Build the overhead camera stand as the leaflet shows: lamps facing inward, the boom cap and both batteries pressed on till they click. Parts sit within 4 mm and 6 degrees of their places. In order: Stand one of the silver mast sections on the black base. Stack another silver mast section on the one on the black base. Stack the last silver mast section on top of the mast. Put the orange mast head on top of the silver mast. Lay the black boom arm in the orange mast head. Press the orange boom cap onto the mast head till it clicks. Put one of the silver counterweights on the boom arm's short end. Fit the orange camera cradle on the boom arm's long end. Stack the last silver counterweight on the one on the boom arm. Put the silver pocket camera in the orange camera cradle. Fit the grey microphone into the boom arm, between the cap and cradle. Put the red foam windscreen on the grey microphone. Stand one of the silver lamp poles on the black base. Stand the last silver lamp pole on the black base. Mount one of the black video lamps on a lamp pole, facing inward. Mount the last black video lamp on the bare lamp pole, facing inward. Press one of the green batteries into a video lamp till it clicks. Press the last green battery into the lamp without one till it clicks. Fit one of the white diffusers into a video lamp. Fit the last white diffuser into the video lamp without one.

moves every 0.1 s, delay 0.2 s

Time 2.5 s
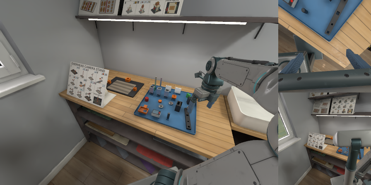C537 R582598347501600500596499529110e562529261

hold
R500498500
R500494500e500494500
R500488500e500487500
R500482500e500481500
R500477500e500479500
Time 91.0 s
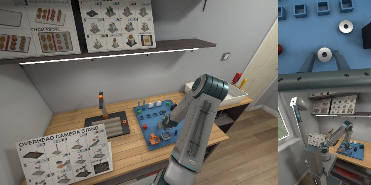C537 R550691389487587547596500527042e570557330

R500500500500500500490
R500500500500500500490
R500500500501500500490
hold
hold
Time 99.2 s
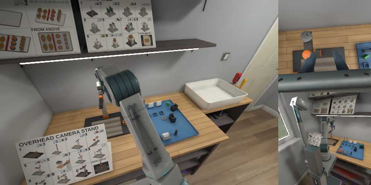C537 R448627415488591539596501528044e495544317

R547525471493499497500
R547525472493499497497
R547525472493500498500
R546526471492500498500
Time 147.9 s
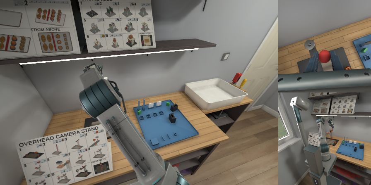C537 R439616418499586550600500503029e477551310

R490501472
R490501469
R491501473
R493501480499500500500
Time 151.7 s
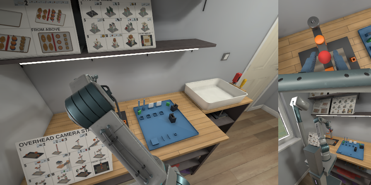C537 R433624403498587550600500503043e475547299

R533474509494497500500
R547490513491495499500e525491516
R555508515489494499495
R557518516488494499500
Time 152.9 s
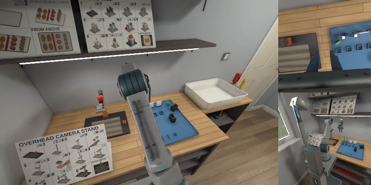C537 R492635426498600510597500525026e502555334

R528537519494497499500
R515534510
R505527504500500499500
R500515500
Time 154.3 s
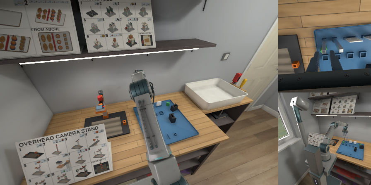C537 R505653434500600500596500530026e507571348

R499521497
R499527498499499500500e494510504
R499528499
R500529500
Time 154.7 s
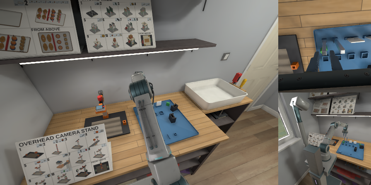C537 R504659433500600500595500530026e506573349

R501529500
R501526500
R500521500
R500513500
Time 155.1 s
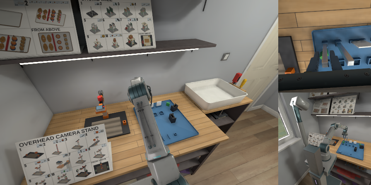C537 R504672433500600499595500530026e505579352

hold
hold
R500499500501500500474
hold
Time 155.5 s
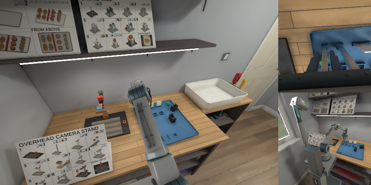C537 R504677433500600500595500530026e505581353

R500500500500500500500
hold
hold
hold
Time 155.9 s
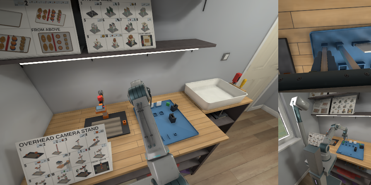C537 R504677433500600500595500530011e505581353

R500487500
R500474500
R499461498
R495458493
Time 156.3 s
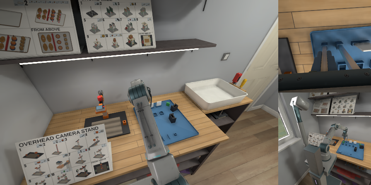C537 R504671433500600500595500530011e505578351

R484466479
R472480465500501500500
R465491456
R464496453499501500500
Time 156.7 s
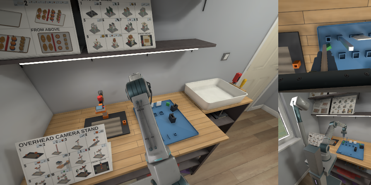C537 R497658425500600501595500530011e502565342

R464499453499501500500e479477467
R464500454
R466505458500501500500
R472512465
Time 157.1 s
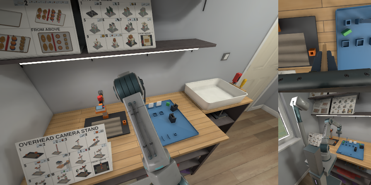C537 R482656405500600500596500529011e493553328

R484519480
R494521493499500500500
R499514499
hold
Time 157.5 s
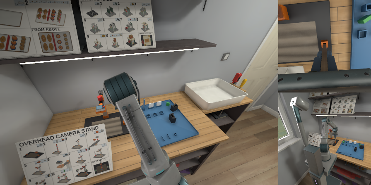C537 R474663395500600500596500528011e489553324

hold
hold
hold
R500501500
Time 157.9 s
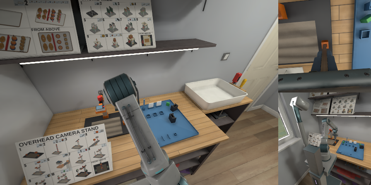C537 R474665395500600500596500528011e489553325

R501502499
R501503499
R501503499
R501504499
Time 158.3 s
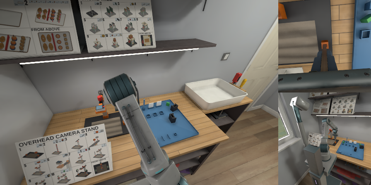C537 R474665394500600500596500528011e489553325

R501505500
R500505500
R500505500
R500506500
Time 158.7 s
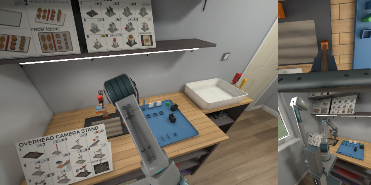C537 R474667394500600500596500528011e488554325

R500506500
R500505500
R500505500
R500505500
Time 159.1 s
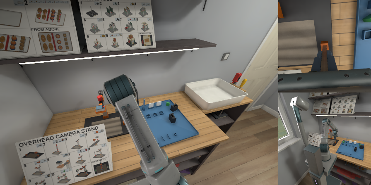C537 R474670394500600500596500528011e488555326

R500506500
R500506500
R500505500
R500505500
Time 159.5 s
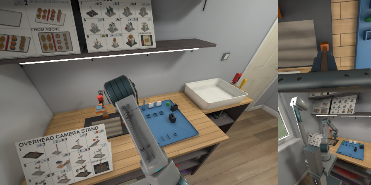C537 R474673394500600500596500528011e488557327

R500505500
R500504500
hold
hold
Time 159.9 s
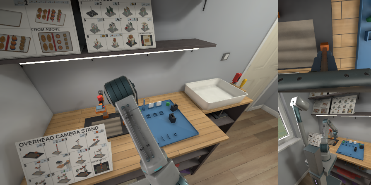C537 R474674394500600500596500528011e487557328

R500500500
hold
hold
hold
R500500500500500500512
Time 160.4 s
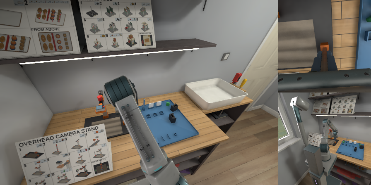C537 R474674394500600500596500528011e487557328

hold
hold
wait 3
R500490500
R500479500
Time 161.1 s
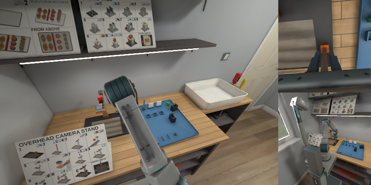C537 R474674394500600500596500528023e487557328

R500467500
R501459501
R504455506
R509457514
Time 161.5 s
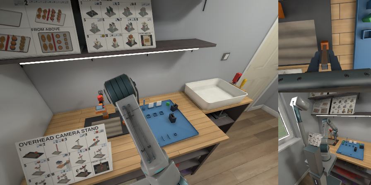C537 R474663394500600500596500528023e490551323

R517470528
R525483540
R533493544500499500500
R538497542
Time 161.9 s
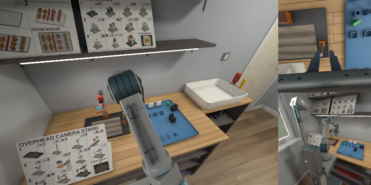C537 R479647403500600500596500528023e495551327

R542498537500499500500
R544498535
R545498535
R544499534
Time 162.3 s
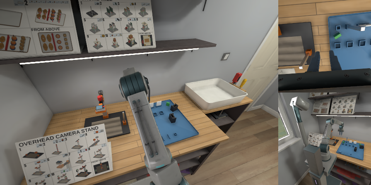C537 R496646421500600500596500529023e504559339

R537508531501499500500
R528517525
R515522515
R505520505500500500500e499513507
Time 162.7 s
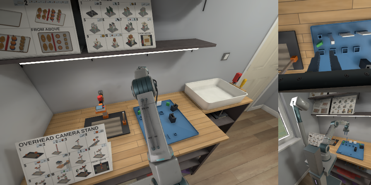C537 R514648435500600500595500530023e513570349

R500512500
hold
hold
hold
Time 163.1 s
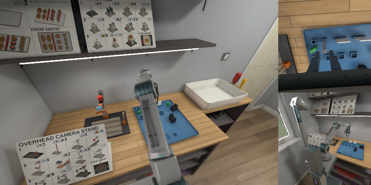C537 R516655437500600500595500530023e513574351

R500510500
R501521500
R501527500
R500527500
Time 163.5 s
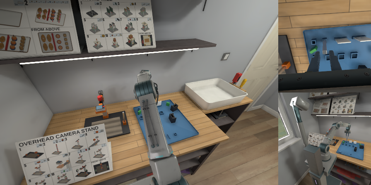C537 R516659437500600500595500530023e513575352

R500527500
R500527500
R500525500
R500520500
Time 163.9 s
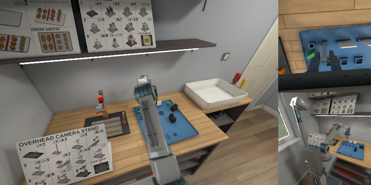C537 R517670437500600500595500530023e512581354

R500511500
hold
hold
R500500500500500500477
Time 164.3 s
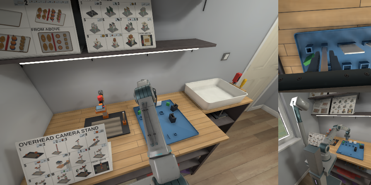C537 R516677437500600500595500530023e512583355

R501500500
hold
hold
hold
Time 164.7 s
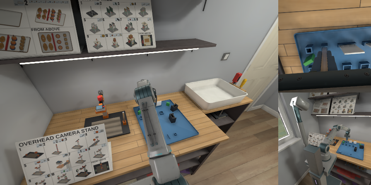C537 R517677437500600500595500530011e512583356

hold
R500488500
R500474499
R499461497
R496456492
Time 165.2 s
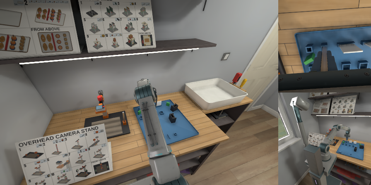C537 R517671437500600500595500530011e513580354

R489461477
R481472462
R475483452e479457463
R472490449
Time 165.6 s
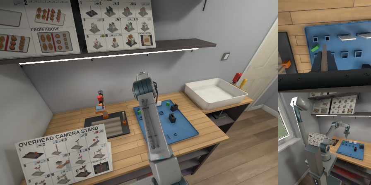C537 R512655428500600500595500530011e509565345

R469491449
R467490450
R465489452499501500500
R463489454
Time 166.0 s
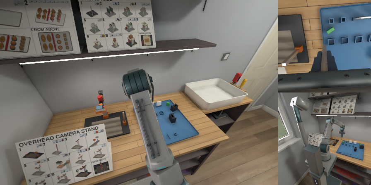C537 R499651406500600501595500530011e502549328

R462487457
R461486458
R459486459
R458485460500501500500
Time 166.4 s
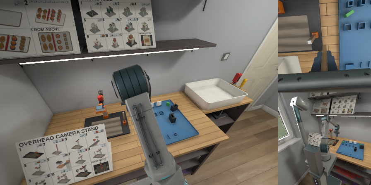C537 R482645387500600500596500529011e498540312

R457485462
R456486463
R453488467e488497479
R449491473
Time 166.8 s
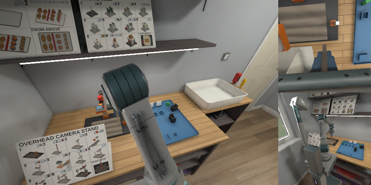C537 R463639370500600501596500528011e496535300

R445496481
R443501490
R442506500500501500500
R442510509
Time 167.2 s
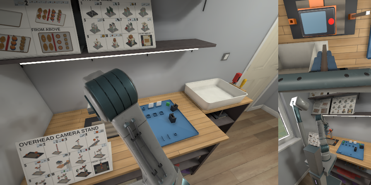C537 R436637361500600500596499528011e486538297

R445514517
R449517523
R454523524
R460529522
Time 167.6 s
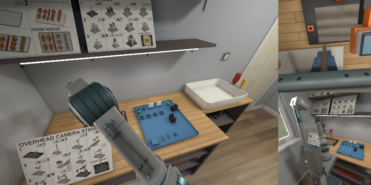C537 R415643367501600500596499527011e470554305

R473535516
R486538509
R495534504
R499526502
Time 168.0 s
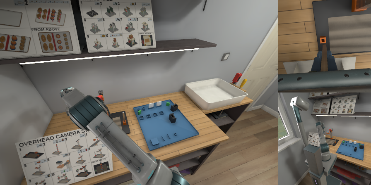C537 R402658373501600500596499527011e461571313

R500514501
hold
R501500500
hold
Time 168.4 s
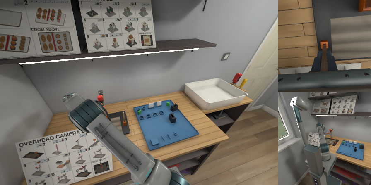C537 R402665374500600500596500527011e459574314

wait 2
R500500500
R500502500
R500503500
R500503500
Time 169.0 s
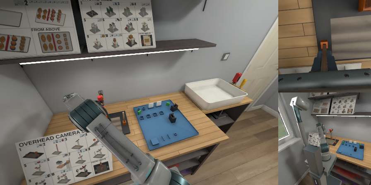C537 R402666374500600500596500527011e459574314

R499504500
R500505500
R500505500
R500505500
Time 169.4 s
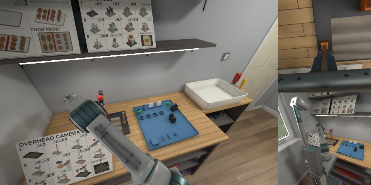C537 R402667374500600500596500527011e459575315

R500506500
R500506501
R500505501
R500505501
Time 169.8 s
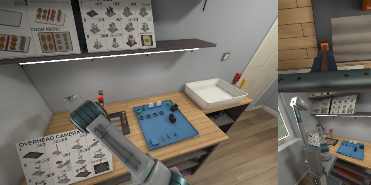C537 R402670374500600500596500527011e458576315

R500506500
R500506500
R500505500
R500505501e498503498
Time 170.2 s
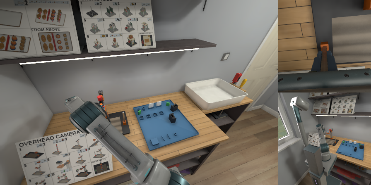C537 R402672374500600500596500527011e458578315

R500505501e498503498
R500505501e498503499
R500504501
hold
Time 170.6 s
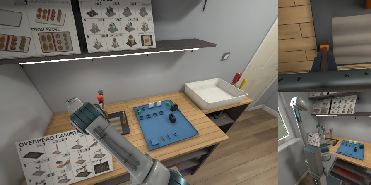C537 R402675374500600500596500527011e457579315

hold
R500500500500500500500
hold
hold
hold
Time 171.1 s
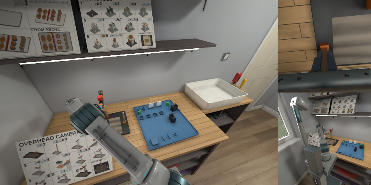C537 R402675374500600500596500527011e457579315

R500500500500500500512
hold
hold
hold
hold
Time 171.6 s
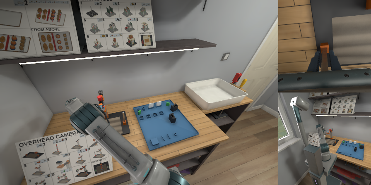C537 R402675374500600500596500527023e457579315

hold
R500488501
R501474500
R501461500
R501453500
R503448500
